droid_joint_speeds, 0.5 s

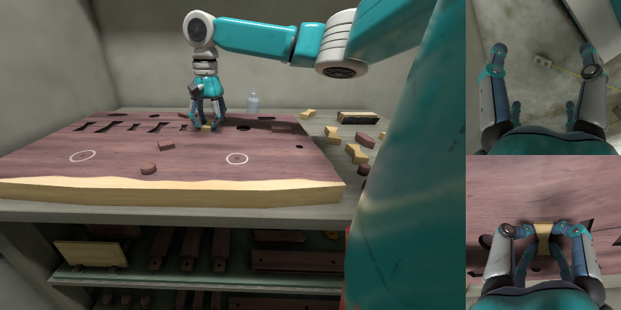R joints 40 58 -30 88 68 -98 42, 486 -418 851, 0 1 -100, 96 -29 0, 33, tips 0 -24 122, 24 0 122, 0 23 122, -22 0 122. L joints -11 32 -55 56 -162 23 -49, 45 375 378, 0 0 -100, 0 -100 0, 126, tips 0 73 123, 73 0 123, 0 -73 123, -73 0 123. Torso joints 423. Base. Head -52 30. Camera 132 -71 1040, 53 -68 -50, -79 -61 0

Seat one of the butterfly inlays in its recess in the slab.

[-0.33, 0.35, 0.26, 0.47, 0.22, -0.04, 0.11, 0.63, 0.000, -0.007, 0.002, 0.012, 0.000, 0.002, 0.000, 0.007, 0.002, -0.007, 0.000, 0.001, 0.00, 0.00, 0.00, 0.00, 0.00, 0.00, 0.00, 0.00, 0.000, 0.000, 0.000, 0.000, 0.000, 0.000, 0.000, 0.000, 0.000, 0.000, 0.000, 0.000, 0.000, 0.000, 0.000, 0.000, 0.00, 0.00]
